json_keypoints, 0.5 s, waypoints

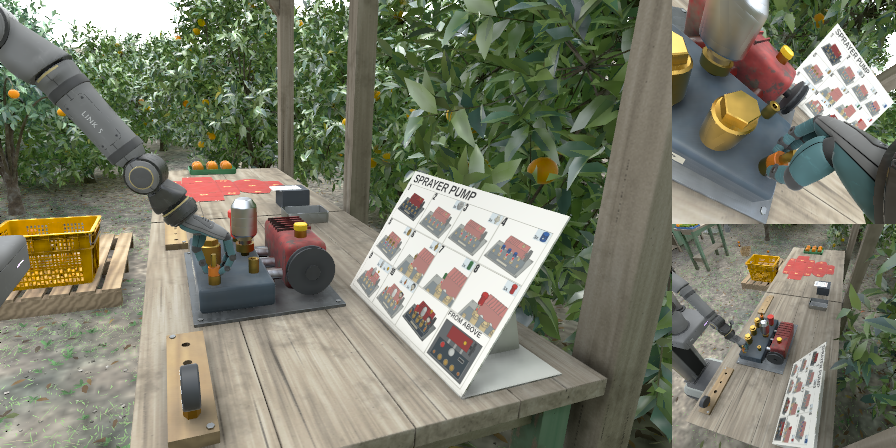R 531 -24 92, 1 1 -100, 98 -18 0, 15, tips 13 24 104, 20 51 105, 6 52 106. Base. Camera 456 -864 412, 35 90 -27, 93 -36 3
{"arm": {"points": [530.7, -24.7, 211.8, 514.3, -20.5, 91.8, 548.3, -26.7, 91.9], "thumb": [13.0, 24.4, 104.0], "index": [20.1, 50.7, 104.5], "middle": [5.9, 52.5, 105.6]}, "base": [0.0, 0.0, 0.000]}

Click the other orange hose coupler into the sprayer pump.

{"arm": {"points": [530.8, -25.4, 219.8, 509.6, -19.9, 99.9, 551.7, -27.6, 99.7], "thumb": [13.1, 19.0, 104.4], "index": [20.5, 56.7, 104.9], "middle": [5.8, 58.3, 105.9]}, "base": [-0.3, -0.1, 0.000]}
